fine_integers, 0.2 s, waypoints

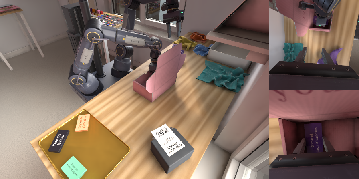R 466 121 30, 26 0 -96, -1 -100 0, 55. L 424 280 248, 34 -17 -92, -94 0 -34, 50. Base. Camera 854 -476 606, -52 51 -68, 72 70 -3
46607,12057,3046,-31121,113,-4167,5508,42374,27988,24818,-20682,21243,-5554,5040,0,0,0

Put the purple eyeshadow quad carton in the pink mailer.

46636,12061,2094,-31128,116,-4161,6609,42364,27989,24823,-20676,21241,-5541,5040,-3,5,-1
